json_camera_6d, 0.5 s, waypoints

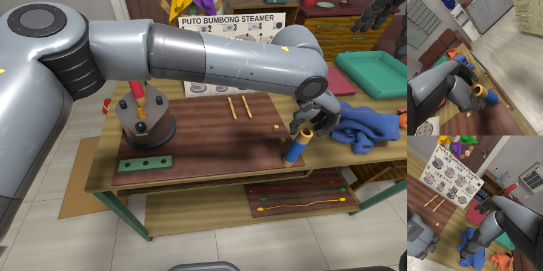R 352 -197 376, 0 64 77, -6 -77 64, 96, tips 17 -13 122, 29 106 123, 6 107 125, -18 107 121. L 261 -15 474, -1 63 78, -100 4 -4, 48, tips 17 -15 123, 26 -79 125, 6 -79 125, -15 -79 121. Camera 1326, 0 -64 -77
{"right": {"position": [0.352, -0.197, 0.376], "rotation": [-0.998, 0.048, -0.041, -0.063, -0.770, 0.635], "gripper": 0.096, "thumb": [0.017, -0.013, 0.122], "index": [0.029, 0.106, 0.123], "middle": [0.006, 0.107, 0.125], "ring": [-0.018, 0.107, 0.121]}, "left": {"position": [0.261, -0.015, 0.474], "rotation": [0.057, 0.777, -0.627, -0.998, 0.039, -0.042], "gripper": 0.048, "thumb": [0.017, -0.015, 0.123], "index": [0.026, -0.079, 0.125], "middle": [0.006, -0.079, 0.125], "ring": [-0.015, -0.079, 0.121]}}

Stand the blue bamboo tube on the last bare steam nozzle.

{"right": {"position": [0.352, -0.197, 0.376], "rotation": [-0.998, 0.049, -0.041, -0.063, -0.770, 0.635], "gripper": 0.096, "thumb": [0.017, -0.013, 0.122], "index": [0.029, 0.106, 0.124], "middle": [0.006, 0.107, 0.125], "ring": [-0.018, 0.107, 0.121]}, "left": {"position": [0.261, -0.003, 0.488], "rotation": [0.056, 0.777, -0.627, -0.998, 0.039, -0.041], "gripper": 0.046, "thumb": [0.017, -0.016, 0.123], "index": [0.027, -0.078, 0.125], "middle": [0.006, -0.079, 0.125], "ring": [-0.015, -0.078, 0.121]}}
